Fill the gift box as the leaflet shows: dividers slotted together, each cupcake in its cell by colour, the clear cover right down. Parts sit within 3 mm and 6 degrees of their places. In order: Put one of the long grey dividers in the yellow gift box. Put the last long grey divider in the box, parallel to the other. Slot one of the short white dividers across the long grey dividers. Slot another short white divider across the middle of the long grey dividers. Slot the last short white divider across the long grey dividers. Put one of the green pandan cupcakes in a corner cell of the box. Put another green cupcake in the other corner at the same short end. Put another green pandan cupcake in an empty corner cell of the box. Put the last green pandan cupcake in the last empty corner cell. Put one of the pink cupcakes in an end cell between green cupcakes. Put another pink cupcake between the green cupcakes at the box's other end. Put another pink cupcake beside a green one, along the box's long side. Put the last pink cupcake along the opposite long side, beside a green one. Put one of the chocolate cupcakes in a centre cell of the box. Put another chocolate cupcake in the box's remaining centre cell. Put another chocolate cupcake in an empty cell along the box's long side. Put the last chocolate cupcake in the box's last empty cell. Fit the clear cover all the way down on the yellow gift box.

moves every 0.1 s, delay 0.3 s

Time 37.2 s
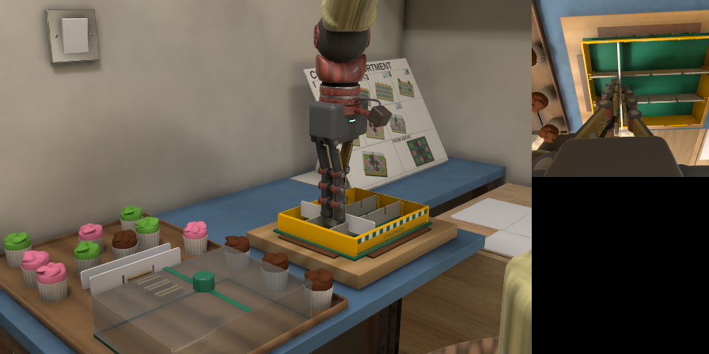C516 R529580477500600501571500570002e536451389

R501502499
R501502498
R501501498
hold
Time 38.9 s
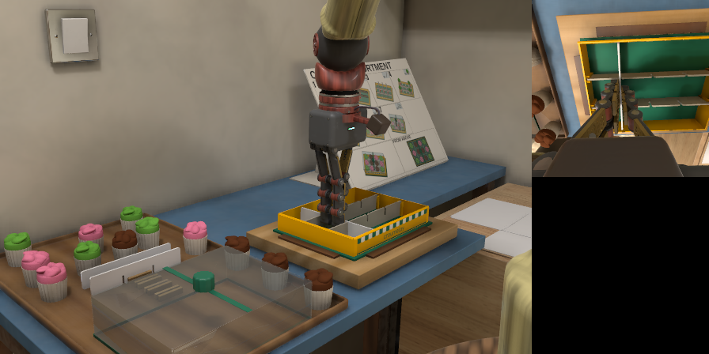C516 R529583477500600501571500570006e536453390

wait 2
R500493498
R499487498500501500500
R493481496500502500500
R486479493500504500500
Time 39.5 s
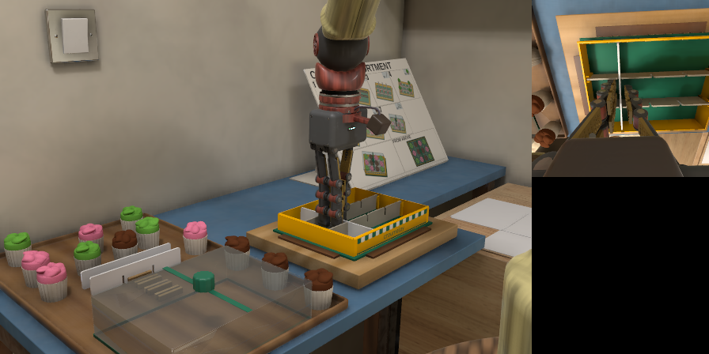C516 R529583477500600501571500570014e536453391

R478482490500510500500
R473487489500516500500
R471493487500518500500
R470494488500519500500
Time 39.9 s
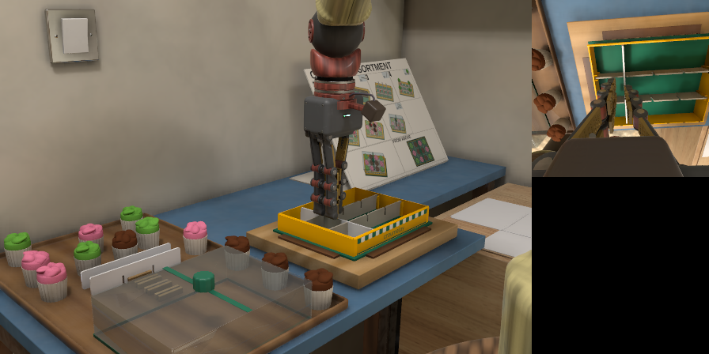C516 R526577476500600501574500568014e535449388

R470495488499519500500
R471495488500519501500
R471496488500518501500
R471497487500518500500
